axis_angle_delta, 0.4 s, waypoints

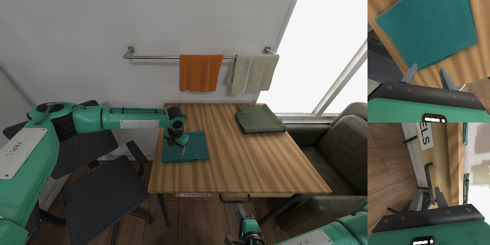R 353 -244 737, 88 0 -48, 48 -1 88, 33. L 577 34 884, 3 1 -100, -56 -83 -3, 60. Base. Head 0 41. Camera 139 -1 1451, 75 0 -66, 0 -100 0

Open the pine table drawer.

right position: -0.2 -0.1 -0.6; rotation: 0.02 -1.00 0.00 2.8
left position: 0.6 0.0 0.0; rotation: -0.19 0.33 0.93 3.2
base: 0.0 0.0 0.0
